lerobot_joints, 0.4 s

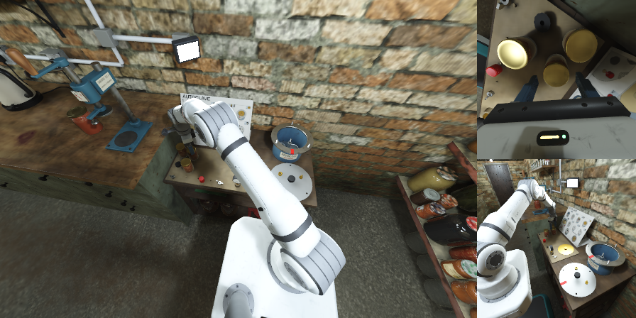R joints -51 60 63 0 56 106, 494 543 104, 0 0 -100, 81 59 0, 72. Torso joints 478. Camera -5 165 789, 57 12 -82, 21 -98 0
{"j1.pos": -51.4, "j2.pos": 60.5, "j3.pos": 63.4, "j4.pos": 0.0, "j5.pos": 56.3, "j6.pos": 105.6, "grip.pos": 66, "t1.pos": 477.6}

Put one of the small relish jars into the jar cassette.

{"j1.pos": -51.4, "j2.pos": 63.5, "j3.pos": 63.2, "j4.pos": 0.0, "j5.pos": 53.4, "j6.pos": 105.6, "grip.pos": 66, "t1.pos": 477.7}
